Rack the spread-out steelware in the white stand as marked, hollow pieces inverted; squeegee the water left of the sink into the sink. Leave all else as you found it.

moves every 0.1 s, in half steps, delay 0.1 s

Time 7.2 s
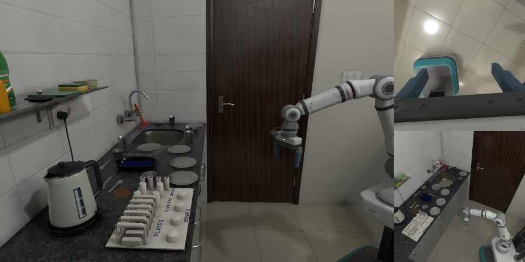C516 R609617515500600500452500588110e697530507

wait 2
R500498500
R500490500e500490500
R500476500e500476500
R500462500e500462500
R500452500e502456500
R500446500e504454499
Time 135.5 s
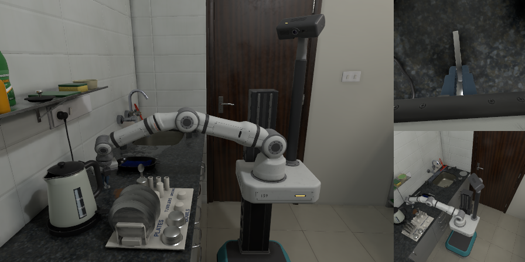C516 R393641517480594528581500559009e494562508

hold
R500488502
R502474501498500499500
R510460498491504498500
R521458495483508498500
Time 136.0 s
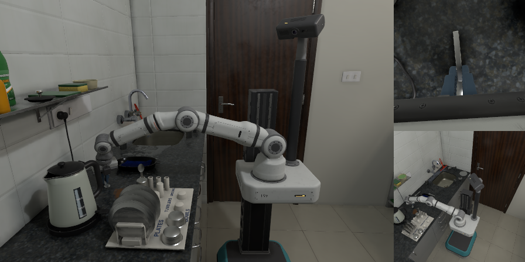C516 R393638517480594527581500559009e495559509

R544454493468516497500
R567448490458522496500
R589438484449526494500
R602432479445526493500
R607426476445526493500
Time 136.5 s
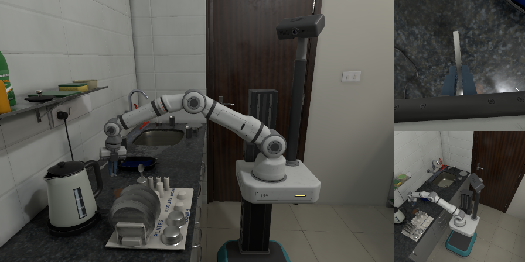C516 R409624514486599496590515541009e508533517

R611424475447526492500
R613426472447526492500
R613430472445528493500
R606436470445528493500
R596444470445526493500
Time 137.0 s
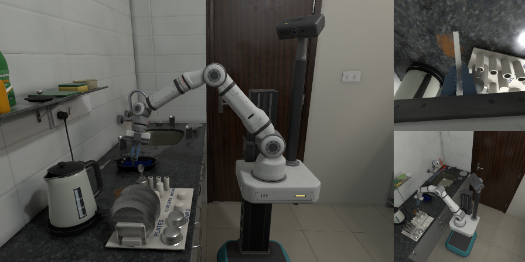C516 R439605507484587453597522507009e532510524

R581456470445526493500
R567468469445526493500
R544488469445526493500
R522506472447526494500
R501520477453524495500
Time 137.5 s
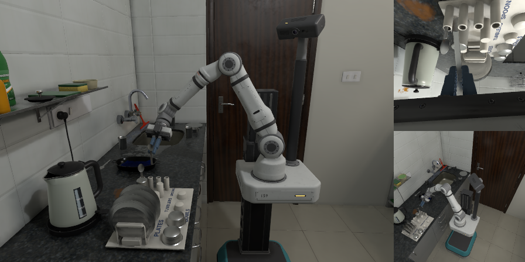C516 R456597499472556422596511474009e541505528

R487526482462520497500
R485524487473514498500
R488518493483508498500
R493508498
hold
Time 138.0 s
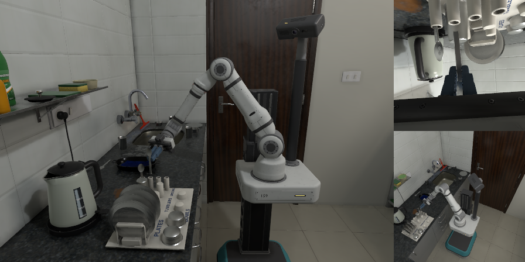C516 R454602496462534414592500460009e533511531

R500500500
hold
hold
R500504498
R499510496
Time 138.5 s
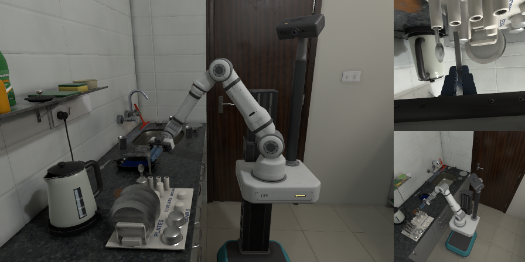C516 R453602496462535414592500460009e533511531

R500516498499500502500
R500518500
R500518500500500500500
R500516500
R500510500
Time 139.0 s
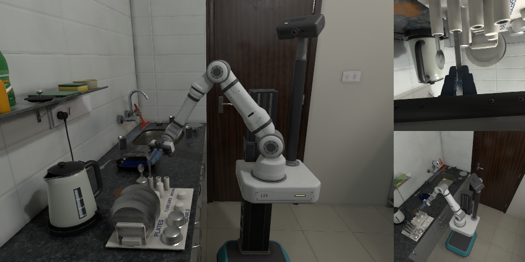C516 R453607495462534414592500460009e530513532

hold
hold
hold
R500512500
R500528500
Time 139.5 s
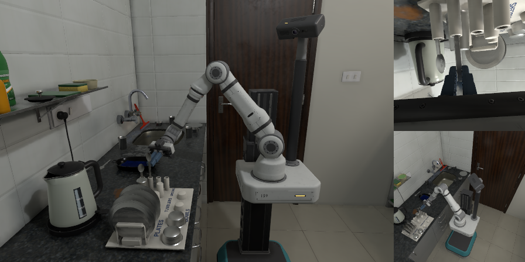C516 R453608495462534414592500460009e529514532

R500544498
R501552498
R502544500
R500526500500502500510
R500512500
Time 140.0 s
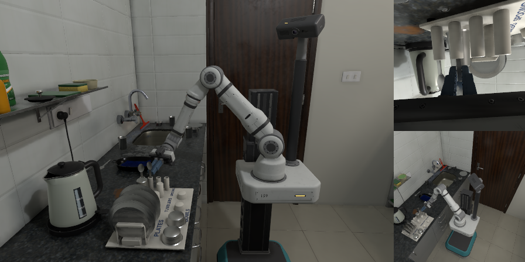C516 R453619495462534414592500460009e522520534

hold
R500500500
hold
hold
hold
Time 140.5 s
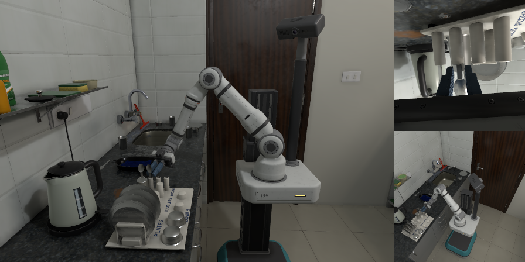C516 R453620495461534414591500459019e522520534

hold
hold
hold
R505496511
R510490522
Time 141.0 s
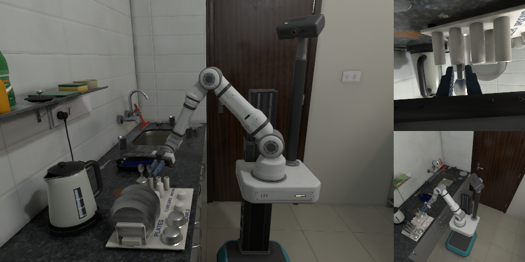C516 R453620495462534414591500459019e522520534

R519480535504496501500
R525472541511492502500
R531460544522484505500
R535448543531476509540
R540438546540470513540
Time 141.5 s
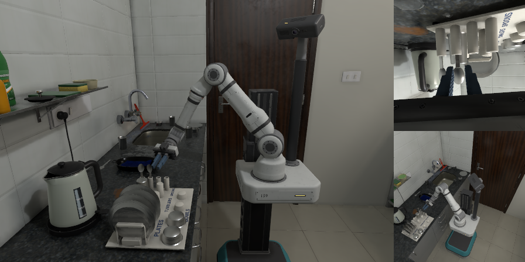C516 R460612506468543416594507467019e533512536

R543432549546466513540
R546430553549464515540
R546428553547464515540
R544428553546464513540
R542428554548464513540
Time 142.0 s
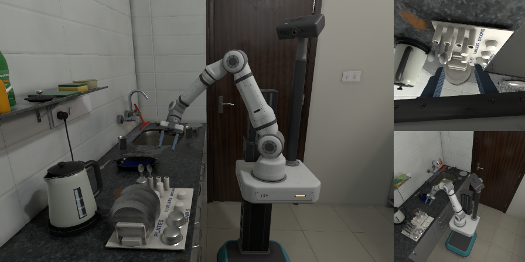C516 R471594519484572432596526505061e555499530

R542428556548464513540
R542426556546464513536
R540426556546464513500
R540426556546464513500
R538424556548464513500
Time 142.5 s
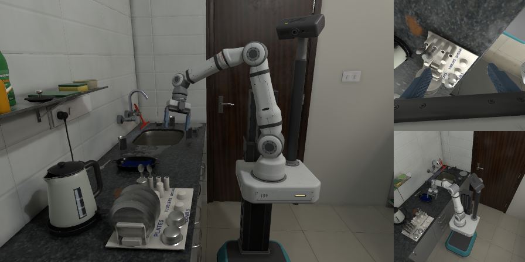C516 R483575535490593465584527547106e574494522

R538422556548464513500
R538422555546464513500
R536424555545466514500
R530434548540470511500
R524446537533476508500
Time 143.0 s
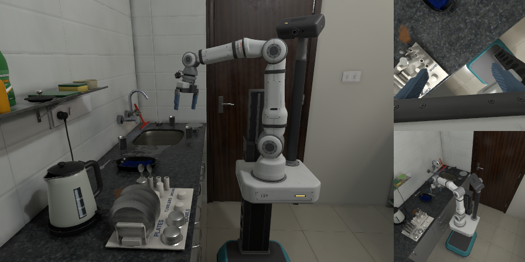C516 R493554550482598502561510578110e591492515

R516464525522484507500
R510478516514490505500
R504490507506496501500
hold
hold
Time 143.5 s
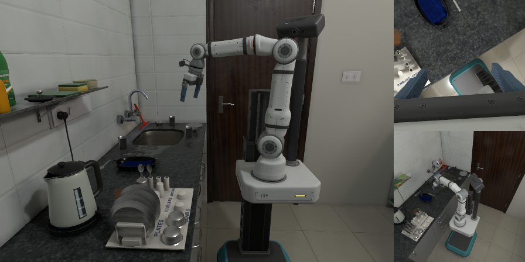C516 R496547555477596515552499585110e596493513

hold
B499500501
R500500500 B495500511
B487500528
R500500502 B481499545
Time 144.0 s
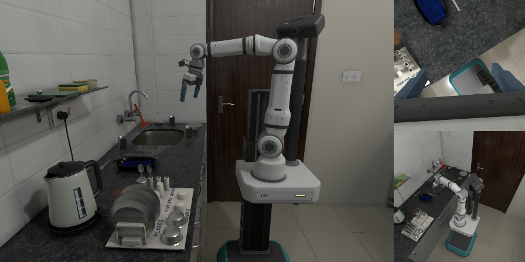C516 R496547555477596514551499586110e596493516

B480499551
B485499545
B492498529
B495497514
R500500498 B492496506
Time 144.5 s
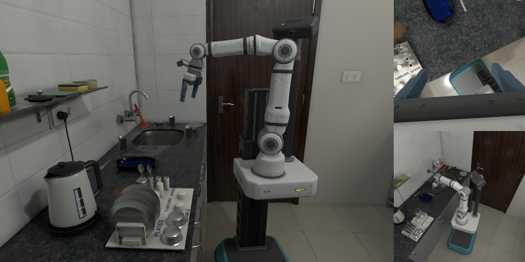C516 R494547553476596512542500591110e599493524

B485496501
B479497495
B474497489
R500500500 B469498485
B465498481
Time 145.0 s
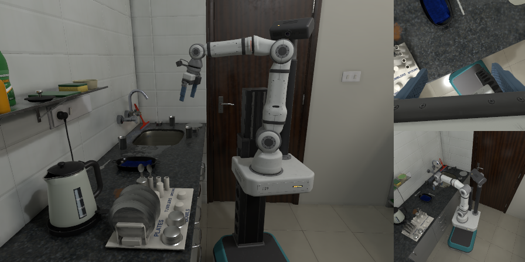C516 R493547561476596512541499591110e598493536

B460499478
B456500473
B453501471
R500500502 B450501470
B448502470
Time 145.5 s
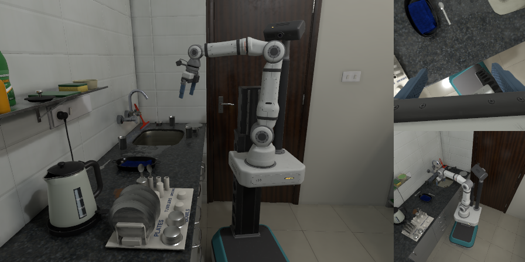C516 R491547586476596512543499590110e595493559

B447503470
B446504471
B446505473
B447505476
B448506480
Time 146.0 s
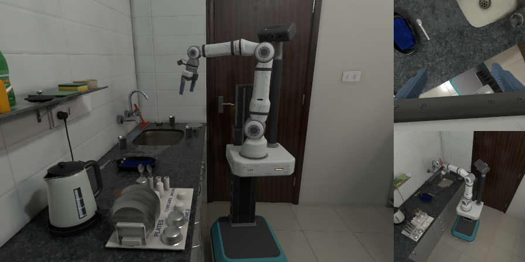C516 R490547621477596513548500588110e592493587

B449506485
R500500500 B452506490
B456506495
B460506500
B464506505
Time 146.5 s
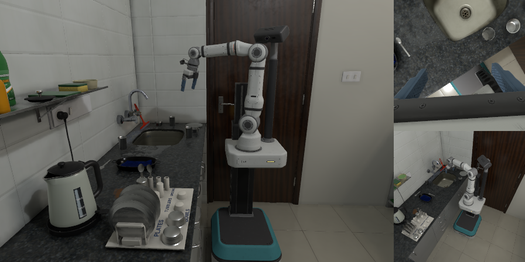C516 R492547654478596515554500584110e591493612

B468506507
B473506508
B479507510
B485507511
B491507511
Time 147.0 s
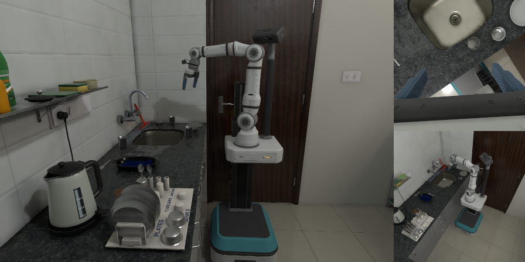C516 R493547670478596515556500583110e591493625

B496507511
hold
hold
hold
hold
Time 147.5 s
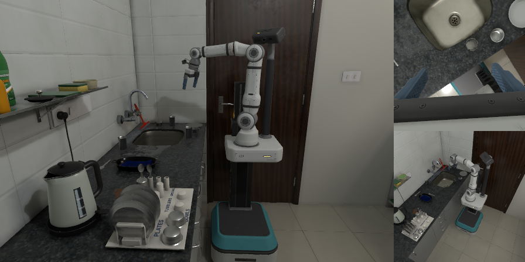C516 R493547671478596515555500583110e592493626

hold
hold
hold
R497514503501494494462 B500500500
R493534506499488486500
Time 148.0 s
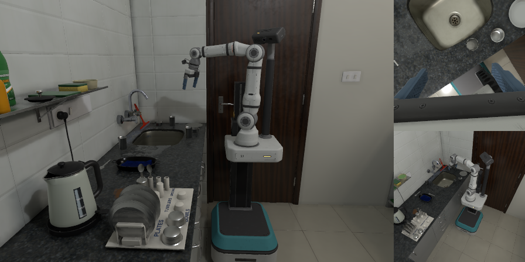C516 R493547670478596515555499584110e591493626

R488562509498478474500
R483588514497470464500
R480604517497462455500
R478610520496460451500
R480610519496458451500
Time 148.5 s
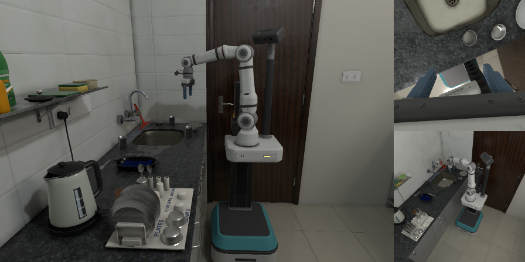C516 R489568674505599511529488595073e568494635

R479610522496458451500
R479608522496460451500
R479608522498460451500
R477606524499458453500
R477602524497460455500
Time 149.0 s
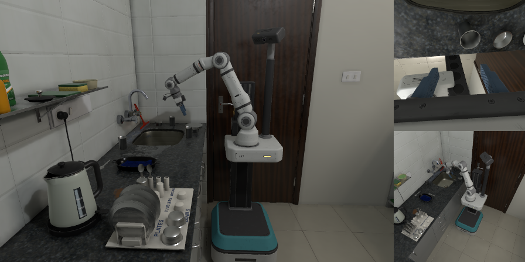C516 R483598680544588518485488598072e534508645

R479592522496464460500
R484576518498470466500
R488550511499480478500
R494530508499488488500
R497512505501494494500
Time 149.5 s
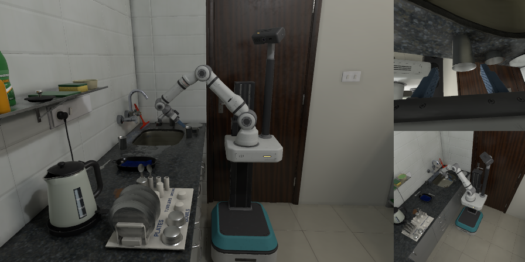C516 R479618685563572530457499590072e515523647

hold
hold
hold
hold
hold
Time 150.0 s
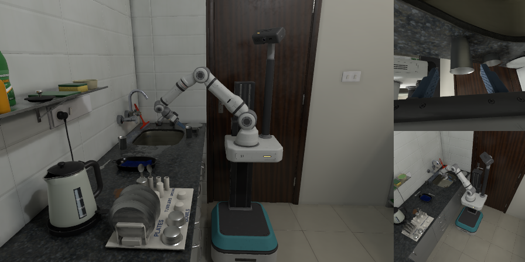C516 R478619685563571531456500590072e515524647

R510514508
R521528518
R535542524
R543550524
R544548520
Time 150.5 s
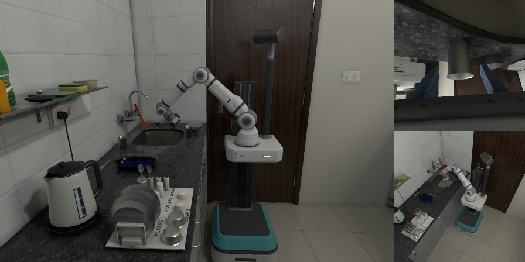C516 R484625689564571531456500590072e515524651

R537540518
R526528512
R514516507
R505506503
R502502501
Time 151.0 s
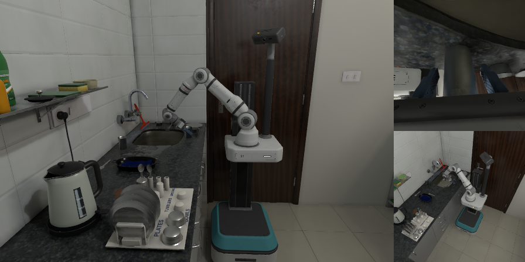C516 R491633692563571531456500590072e515525653

hold
R500500500500500500475
hold
hold
hold
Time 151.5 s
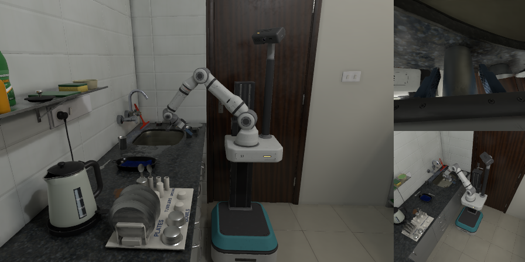C516 R491634693563571531456500590058e515525653

hold
hold
hold
hold
R500488498
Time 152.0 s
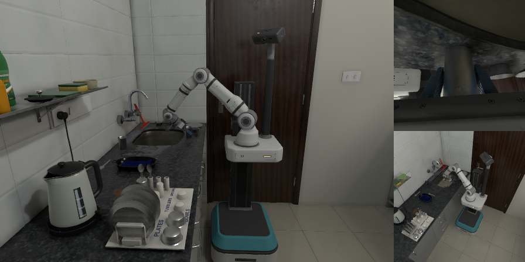C516 R491634693563571531456500590051e515525653

R499478496498498500500
R499476486491494504500
R495480472482488509500
R492480449471480515500
R487482423464472519500
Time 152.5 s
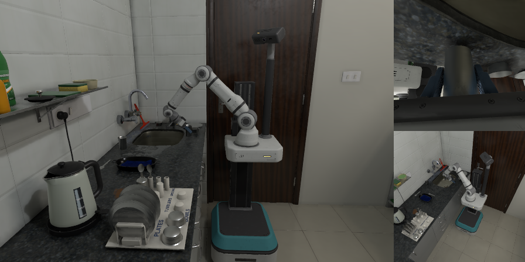C516 R490629688558576528450506586051e521518650

R485484397458470523500
R483488381454468522500
R481492371454468522500
R480496367456470521500
R479498365458472521500
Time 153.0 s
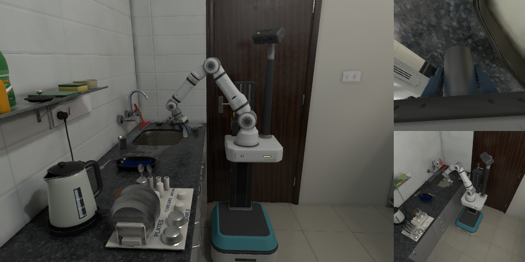C516 R486626659536593508425523562051e533508639

R481502365460472520500
R481506365460472520500
R481508363458472521500
R481510365457472519500
R481512365458472521500
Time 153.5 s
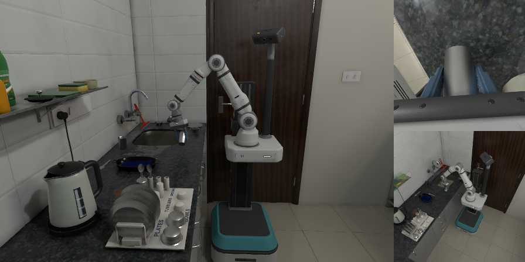C516 R481627623520596480408525530051e536505630

R482516367456470521500
R485520370454468522500
R484524384454468522500
R486524402456470521500
R491520428463476517500
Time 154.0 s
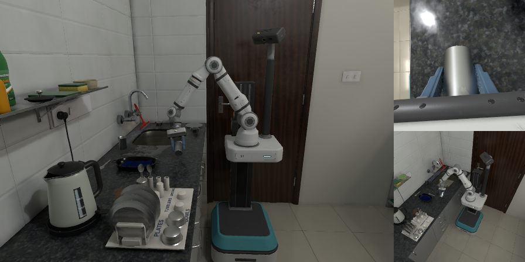C516 R477632589513585448401511494051e527511624

R494518452472482513500
R497518472482488509500
R499516486491494504500
R499514496496498501500
R500510500
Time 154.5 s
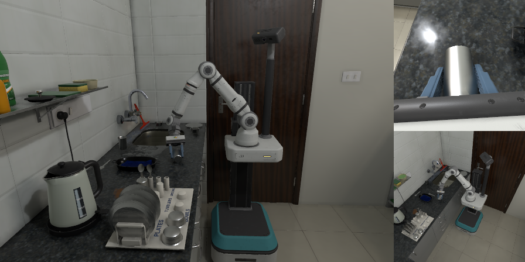C516 R476637580513575435402500481051e520516623

hold
hold
hold
R500500500500500500512
hold
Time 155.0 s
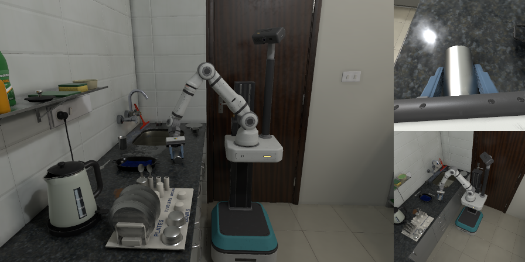C516 R476638580513575435402500481051e520517623

hold
hold
hold
hold
R500500500504500501500
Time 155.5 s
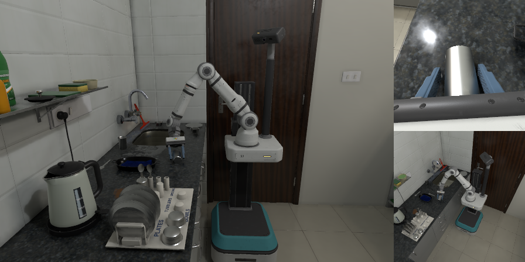C516 R476638580513574435402500481063e520517623

R500500498513500503500
R501502498526500504500
R501504498541500507500
R500502500550500510500
R500500498554500511500
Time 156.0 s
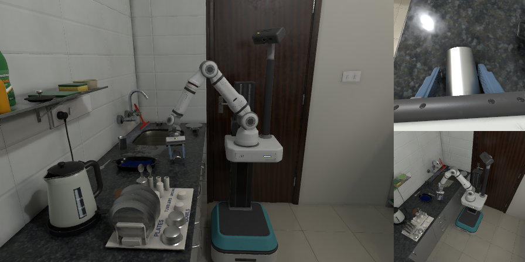C516 R476638580510588453402501481063e527512616

R500500498554500511500
R498500499552500510500
R500500500550500510500
R500500500552500510500
R500500500556500511500
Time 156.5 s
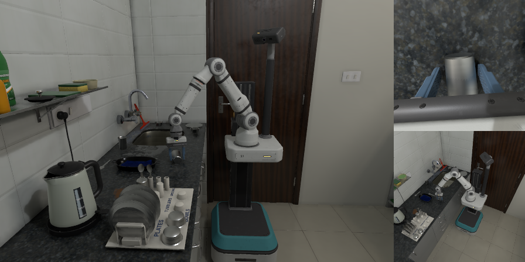C516 R476639579500600500402500480063e533511604

R498500500559502512500
R498498500559502512500
R498496500559500512500
R498496500561500512500
R500496500561500512500
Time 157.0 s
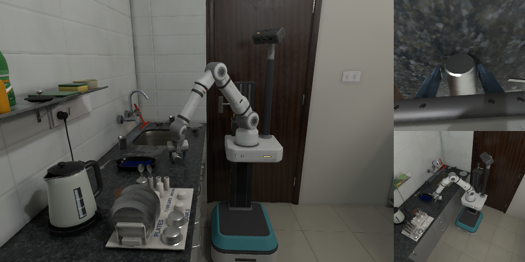C516 R476638579490586551402500480063e531520585

R501496498556500511500
R501496498550500510500
R501496498541500508500
R500496500528500505500
R500498500515500503480
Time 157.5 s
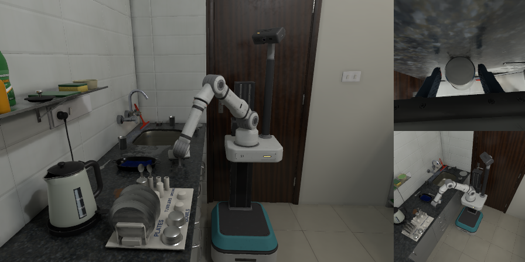C516 R476637578483553583402500480063e527534571

hold
hold
hold
R500500502
hold
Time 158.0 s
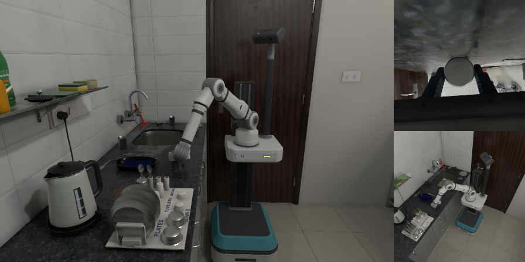C516 R476637578483550585402500480047e527535570

hold
hold
R500488500
R500472498498502500500
R498456490491504504500
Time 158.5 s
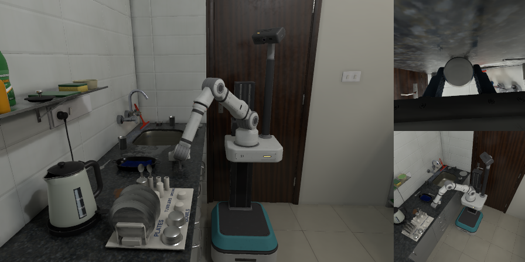C516 R476635578483550585402500480047e528533571

R495446479480508511500
R489430462467510516500
R484414442458512521500
R480408425452514524500
R476412411450512523500
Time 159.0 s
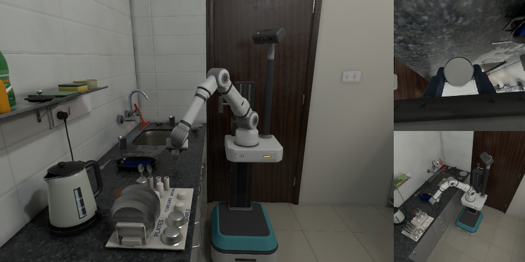C516 R474617568482569570402483492047e537519580

R471420400449510521500
R468426395449510521500
R467434391451510518500
R468442386452508516500
R467452380454506513500
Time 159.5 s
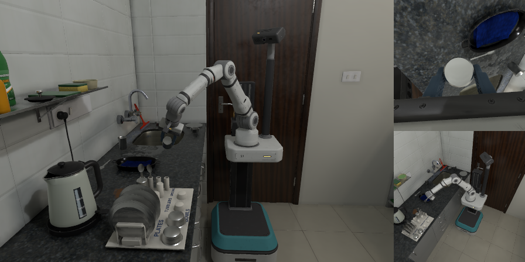C516 R466597541473590535407466514047e542514583

R466460377455506511500
R463470375457506508500
R463476373456506507500
R465488373458506504500
R465498373458506504500
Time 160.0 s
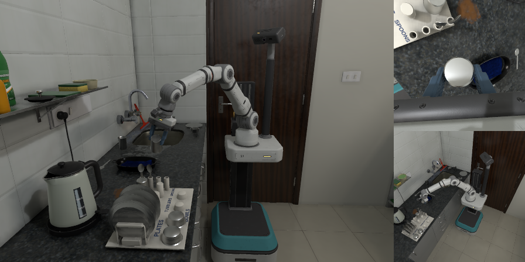C516 R457587507466594499411468533047e537522575

R464512371457508502500
R465524373456508498500
R466544379458510496500
R469560390461510493500
R477566413469510491500
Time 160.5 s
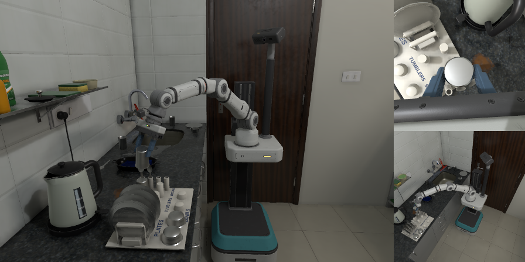C516 R448593474466588467414485550047e528543563

R483564438475508490500
R489550464484506492500
R494534483491504496500
R499518494495502497500
hold
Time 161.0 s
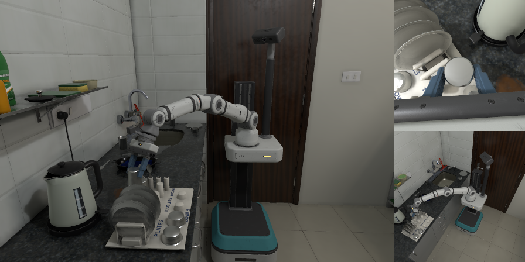C516 R445605462469584455417500556047e524554559

hold
hold
R504504499500500502500
R508510500
R508524500
